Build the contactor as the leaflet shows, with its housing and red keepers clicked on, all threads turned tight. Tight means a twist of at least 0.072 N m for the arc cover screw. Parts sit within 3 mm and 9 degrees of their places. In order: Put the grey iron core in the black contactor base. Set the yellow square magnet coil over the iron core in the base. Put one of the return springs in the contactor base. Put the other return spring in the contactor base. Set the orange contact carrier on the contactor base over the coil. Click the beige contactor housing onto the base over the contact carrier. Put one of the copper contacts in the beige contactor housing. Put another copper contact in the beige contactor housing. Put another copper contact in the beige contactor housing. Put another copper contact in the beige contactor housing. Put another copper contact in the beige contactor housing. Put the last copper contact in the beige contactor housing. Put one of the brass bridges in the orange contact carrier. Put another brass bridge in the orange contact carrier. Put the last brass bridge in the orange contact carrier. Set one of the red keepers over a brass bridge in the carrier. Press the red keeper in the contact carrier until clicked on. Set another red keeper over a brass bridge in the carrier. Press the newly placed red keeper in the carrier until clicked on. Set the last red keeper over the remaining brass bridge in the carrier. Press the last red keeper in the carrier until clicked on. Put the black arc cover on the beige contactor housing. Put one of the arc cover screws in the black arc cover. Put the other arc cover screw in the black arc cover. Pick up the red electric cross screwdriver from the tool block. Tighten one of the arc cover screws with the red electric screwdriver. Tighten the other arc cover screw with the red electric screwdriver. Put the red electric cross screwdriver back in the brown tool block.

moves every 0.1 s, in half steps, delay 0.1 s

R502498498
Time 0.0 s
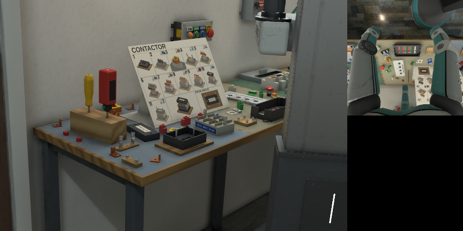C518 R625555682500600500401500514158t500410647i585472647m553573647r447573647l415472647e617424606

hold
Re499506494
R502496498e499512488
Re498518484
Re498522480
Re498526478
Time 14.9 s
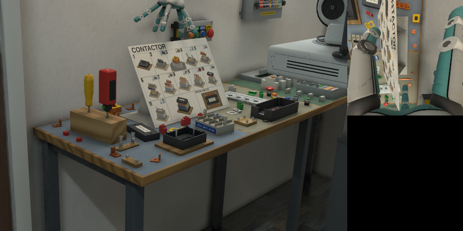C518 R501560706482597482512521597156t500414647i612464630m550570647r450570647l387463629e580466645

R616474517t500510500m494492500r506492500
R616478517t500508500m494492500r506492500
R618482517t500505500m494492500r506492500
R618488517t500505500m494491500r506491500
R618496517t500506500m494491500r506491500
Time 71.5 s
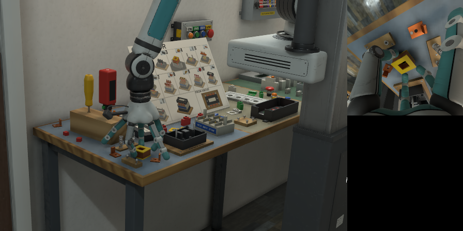C518 R482632578504600502553496585058t500463647i611464630m522530646r478530647l391464633e525479592

Rl497499498
R502492500i501500499
R502466500l497499497
R500442500500492500500i503499497
R496446498498466500500
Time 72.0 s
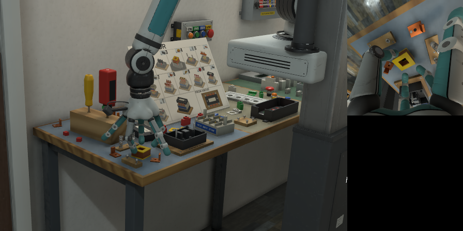C518 R482627578504600502552496585058t500463647i611464631m522530646r478530647l388464630e527477592

R494468497498440500500
R489482495498428500500
R489486495498424498500
R490488497496424498500
R490488497496424500500
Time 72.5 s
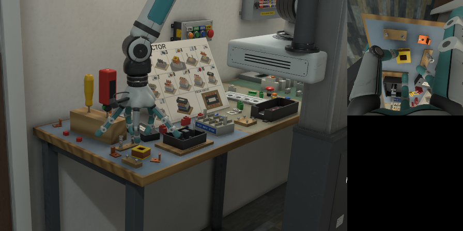C518 R479620577504600502496498600058t500463647i611464631m522530646r478530647l388463630e530472593

R490486497496424500500
R489486495498424500500
R490488497498426500500
R490488497498426500500
R490488497498424500500
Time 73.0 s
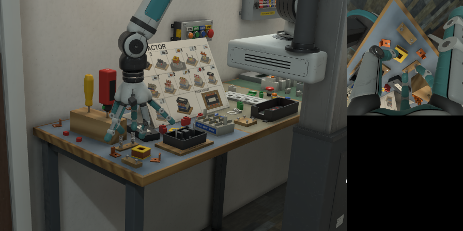C518 R476617576503600501432501574058t500463647i611464631m522530646r478530647l388463630e531471593

R489488495498424500500
R491488495498424500500
R492488497498424498500
R490488497498426498500
R490488497498426500500
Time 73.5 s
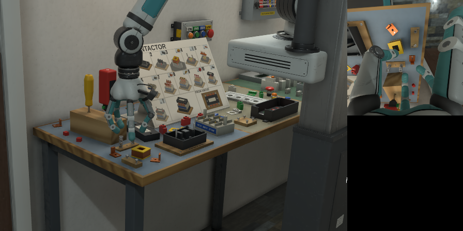C518 R473615574503600501401502511058t500463647i611464631m522530646r478530647l388463630e531471593

R492486497498424500500
R491486495498424500500
R489488495498424500500
R489488495498424500500
R490488497498426500500
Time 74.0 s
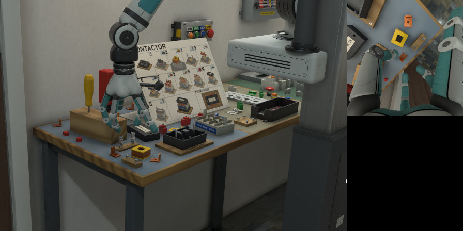C518 R469612573502600501417502444058t500463647i611464631m522530646r478530647l388463630e531471593

R492488497498426500500
R496492498498424502500
R502496500498424502500
R508504501500424500500
R514510503500424500500
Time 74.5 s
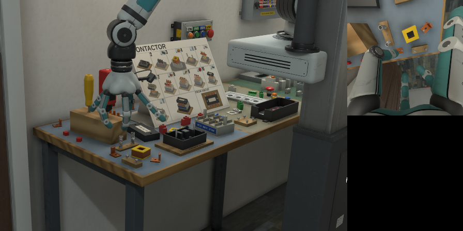C518 R468610572501600500474500404058t500463647i611464631m522530646r478530647l388463630e531470593

R523518506500426500500
R531524509498426502500
R535528509498424502500
R539530510500424500500
R539532510500426500500
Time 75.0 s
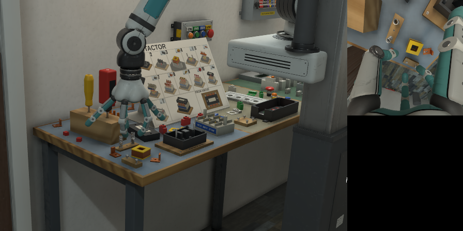C518 R474617574500600500543500410058t500463647i611464631m522530646r478530647l388463630e531471593

R537532510500428502500
R531526509500440502500
R525518508500456500500
R515508505500476500500
hold
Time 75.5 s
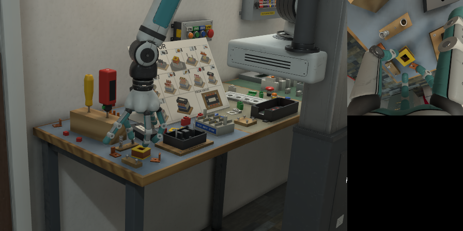C518 R482624577500600500583500445058t500463647i611464631m522530646r478530647l388463630e530472592

hold
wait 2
R502516500500498500500
R502534498
R502538498
R502528500
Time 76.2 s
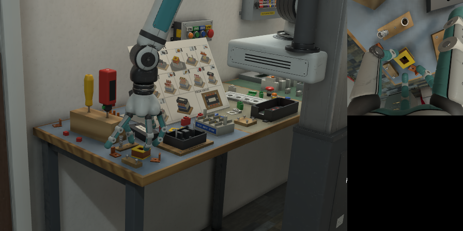C518 R482628576500600500584500446058t500463647i611464631m522530646r478530647l388463630e528475592

R504516502
hold
hold
hold
Rt500504500i501500498m498498500r502497500
Rt500505500m497497500r503496500
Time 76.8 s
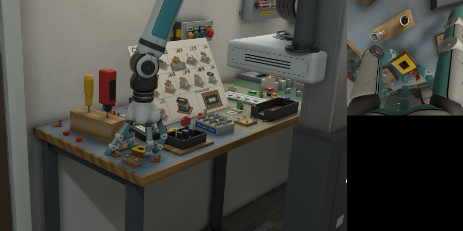C518 R483632576500600500584500446058t500463647i611464631m522530646r478530647l388463630e526478591

Rt500505500m497497500
Rt500505500m497496500r503496500
Rt500505500m498496500r503496500
Rt500499500m498496500r503496500
Rt500504498m499498499r502497499
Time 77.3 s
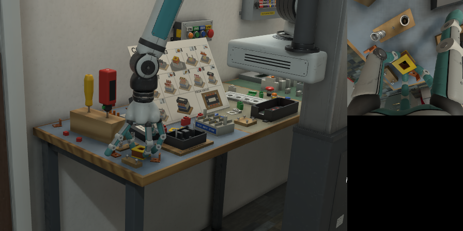C518 R482632576500600500584500446046t500469647i609465633m518525647r482525647l388463630e526478591

Rt500511495i502499498m496494496r504493496l504501504
Rt500518492i498500501m493490494r507490494l506502505
Rt500517492i496501504m493489495r507489494l506502505
Rt500516493i495502504l506502505
Ri497501503r506488495l506502505
